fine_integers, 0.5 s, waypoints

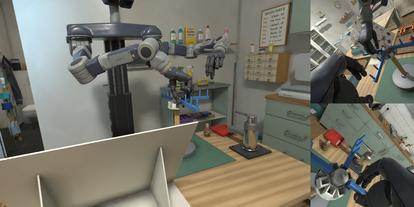R 557 157 246, 13 5 -99, 2 100 6, 15, tips 15 32 125, 23 62 126, 6 62 125, -10 42 57, -22 41 51. L 444 376 322, 22 -27 -94, -60 72 -35, 40, tips 15 -19 125, 24 -74 125, 6 -74 125, -10 -40 66, -21 -39 59. Base. Camera 1178 -178 402, -92 32 -23, 34 94 -5
55743,15658,24600,363,30079,846,1524,1500,3178,12455,2319,6217,12588,650,6185,12522,-979,4191,5661,-2203,4133,5077,44384,37604,32191,-10161,28050,-5055,3955,1519,-1946,12451,2385,-7414,12527,648,-7389,12499,-978,-4014,6618,-2148,-3935,5932,0,0,0

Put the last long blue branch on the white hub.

55554,15380,28771,1763,29919,1091,1622,1507,3148,12460,2311,6256,12588,650,6285,12522,-974,4026,6306,-2075,3882,5941,44372,37616,32195,-10161,28047,-5060,3934,1503,-1948,12451,2435,-7433,12532,572,-7423,12571,-982,-4040,6557,-2128,-3937,5935,1,13,3
